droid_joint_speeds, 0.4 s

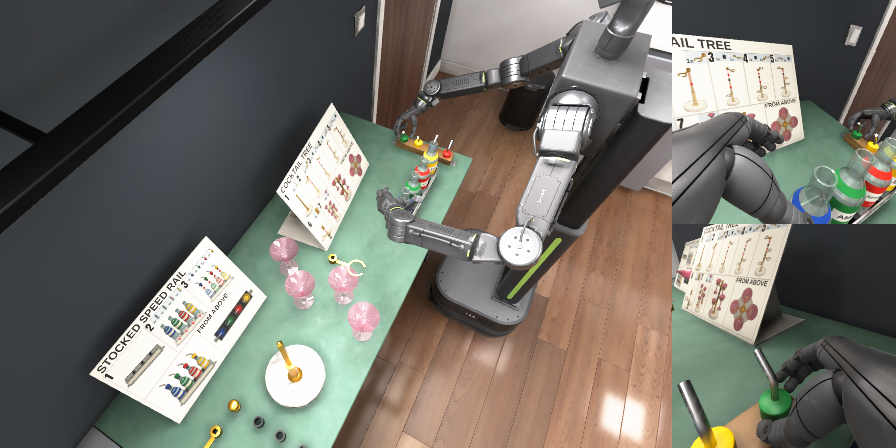R joints 33 18 -44 49 104 -46 -37, 543 -54 48, -26 64 -73, 87 48 10, 38, tips 13 14 105, 20 65 106, 5 63 105, -9 34 56, -18 33 50. L joints -19 63 6 93 124 -55 -20, 404 352 201, -15 -76 -64, -98 19 0, 81, tips 13 11 103, 17 -89 104, 3 -90 105, -10 -90 102, -24 -88 86. Torso joints 881. Base. Camera 185 1083 1205, 29 -46 -84, -87 -49 -3

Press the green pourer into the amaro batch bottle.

[0.00, 0.00, 0.00, -0.01, 0.00, 0.00, 0.00, 0.70, -0.001, 0.013, 0.000, 0.000, -0.019, 0.000, 0.000, -0.011, 0.000, 0.000, 0.000, 0.000, 0.000, 0.000, 0.000, 0.00, 0.00, 0.00, 0.00, 0.00, 0.00, 0.00, 0.00, 0.000, 0.000, 0.000, 0.000, 0.000, 0.000, 0.000, 0.000, 0.000, 0.000, 0.000, 0.000, 0.000, 0.000, 0.000, 0.000, 0.000, 0.000, 0.000]
